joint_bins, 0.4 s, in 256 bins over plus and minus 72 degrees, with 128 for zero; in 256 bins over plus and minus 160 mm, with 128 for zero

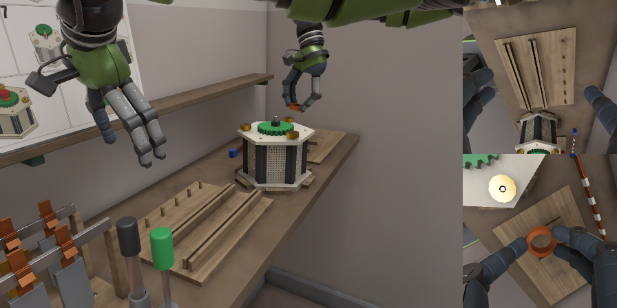R joints -10 1 92 18 -114 32, 455 -124 158, 25 1 -97, 92 -33 23, 25, tips 0 -21 145, 12 21 147, -12 21 147. L joints 36 4 94 35 -76 138, 475 402 202, -3 -21 -98, 99 -14 0, 99, tips 0 59 146, 12 -58 147, -12 -57 147. Torso joints 842. Base. Camera 102 666 351, 55 -75 -36, -81 -58 -3

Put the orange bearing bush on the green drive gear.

109 142 118 151 132 181 20 128 128 128 128 128 128 128 128 128 128 128 128 128 128 128 202 128 128 128 128 128 128 128 128 128 128 128 128 128
